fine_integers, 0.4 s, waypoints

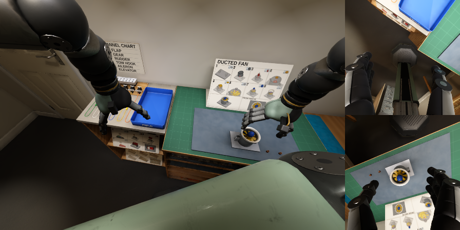R 264 -431 1064, 0 1 -100, 68 74 1, 110, tips 0 -65 145, 23 62 147, 0 63 147, -23 63 147. L 405 67 1121, 0 0 -100, 0 -100 0, 126, tips 0 76 145, 23 -74 147, 0 -74 147, -23 -74 147. Base. Camera 125 -23 1470, 59 -17 -79, -28 -96 0
26396,-43066,106394,11404,29256,124,10979,0,-6480,14518,2303,6240,14694,0,6270,14680,-2303,6250,14710,40526,6742,112096,-31395,-12,49,12610,0,7574,14486,2303,-7403,14656,0,-7404,14656,-2303,-7404,14655,0,0,0

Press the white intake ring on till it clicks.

done
